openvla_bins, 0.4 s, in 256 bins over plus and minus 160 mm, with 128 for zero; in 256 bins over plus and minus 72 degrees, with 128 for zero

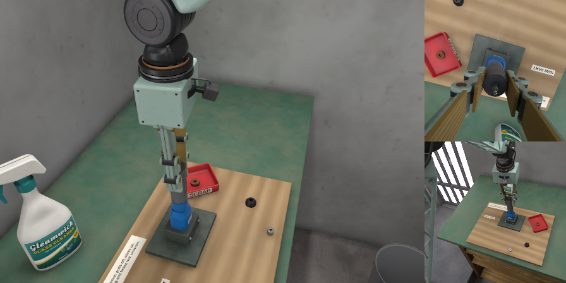R -74 69 722, 1 78 62, -18 61 -77, 35. Camera 727, 0 -78 -62

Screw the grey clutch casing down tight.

128 128 128 128 98 104 70
